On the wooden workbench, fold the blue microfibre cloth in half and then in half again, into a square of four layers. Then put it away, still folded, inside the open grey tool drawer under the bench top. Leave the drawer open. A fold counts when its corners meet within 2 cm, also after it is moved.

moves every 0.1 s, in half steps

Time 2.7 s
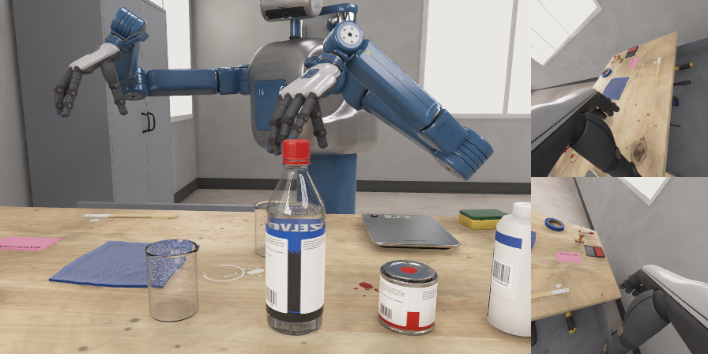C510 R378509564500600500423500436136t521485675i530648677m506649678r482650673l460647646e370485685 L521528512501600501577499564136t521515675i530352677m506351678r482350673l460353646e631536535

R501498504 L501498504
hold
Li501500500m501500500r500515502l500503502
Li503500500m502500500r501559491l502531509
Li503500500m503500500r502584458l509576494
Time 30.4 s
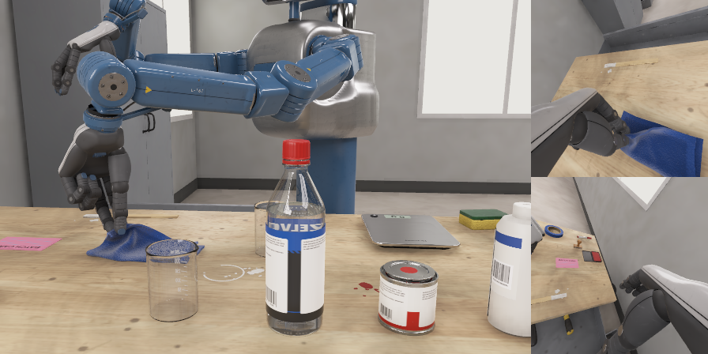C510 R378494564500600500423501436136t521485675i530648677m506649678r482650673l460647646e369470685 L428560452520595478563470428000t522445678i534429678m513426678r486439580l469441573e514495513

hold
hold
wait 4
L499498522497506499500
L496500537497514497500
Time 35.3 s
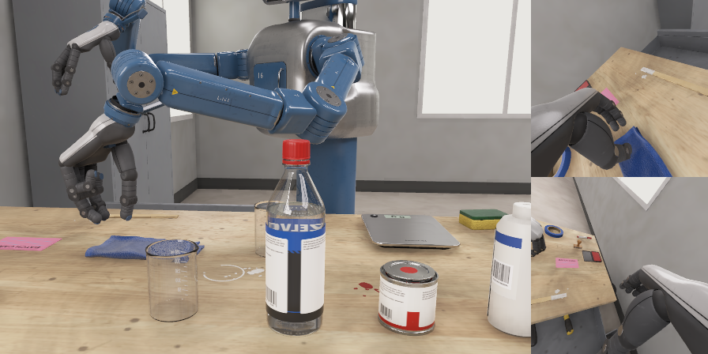C510 R378494564500600501423501436136t521485675i530648677m506649678r482650673l460647646e370470685 L423556460514599497594486470038t522464677i533403678m509404678r486443594l470445585e532508511

L504522480497478499500
hold
L501500502496500501500
L501498504
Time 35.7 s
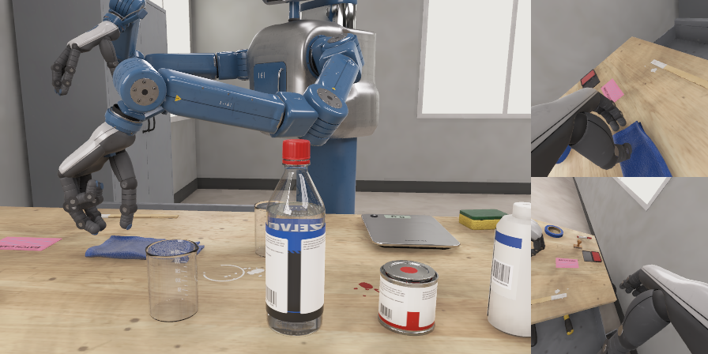C510 R378494564500600501423501436136t521485675i530648677m506649678r482650673l460647646e370470685 L424560456515599498597485483038t522464677i533404678m509404678r486443594l470445585e532509511

L506498504t500499500i500502500m500502500
L525496504499500504500t500497500e521504495
L549496502501500508500t501487497i499507498m500506498r500500497l500499497
L577496501502500512500t500498500i500502500m500502500r499500500l501500500
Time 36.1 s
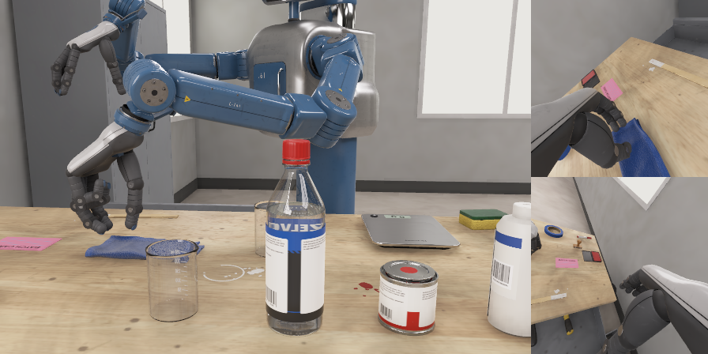C510 R377494564501600500423501436136t521485675i530648677m506649678r482650673l460647646e369470685 L428560456513599497598487483031t522459676i533407678m509406678r486443593l470445584e540511510

L592496502503502514500t500494499i500504499m500504499r500500499l500500499
L602498500505502513500t499505502i501498501m500498501r500500502l500500501
L602500500505500515500
L597504504505500515500
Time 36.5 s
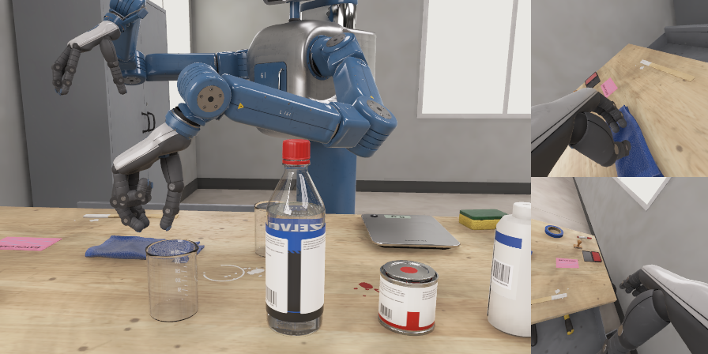C510 R378494564500600500423501436136t521485675i530648677m506649678r482650673l460647646e370470685 L447559456502600498598498482030t521459677i534407678m509407678r486443594l469444584e564516509

L587508508505500515500t500502500
L568520508506502511500
L547532507505500507500
L523536505503500503500
